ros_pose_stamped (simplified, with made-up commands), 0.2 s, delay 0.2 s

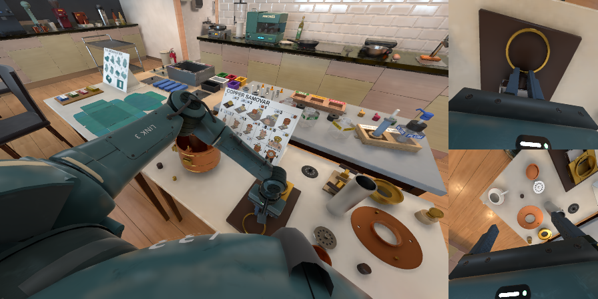R 330 -331 407, 0 0 -100, 65 76 0, 110. L 367 -10 38, -7 1 -100, 28 96 -1, 17. Base. Head 22 45. Camera 105 30 604, 66 26 -70, 37 -93 0
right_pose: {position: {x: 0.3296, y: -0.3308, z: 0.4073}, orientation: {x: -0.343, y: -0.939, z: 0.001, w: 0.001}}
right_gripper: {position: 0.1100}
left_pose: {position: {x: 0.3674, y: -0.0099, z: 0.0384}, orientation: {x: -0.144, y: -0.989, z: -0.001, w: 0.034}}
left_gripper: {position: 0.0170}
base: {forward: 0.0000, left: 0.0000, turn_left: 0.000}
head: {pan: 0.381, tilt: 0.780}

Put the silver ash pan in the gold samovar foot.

left_pose: {position: {x: 0.4128, y: -0.0232, z: 0.0396}, orientation: {x: -0.143, y: -0.989, z: -0.001, w: 0.032}}
left_gripper: {position: 0.0076}
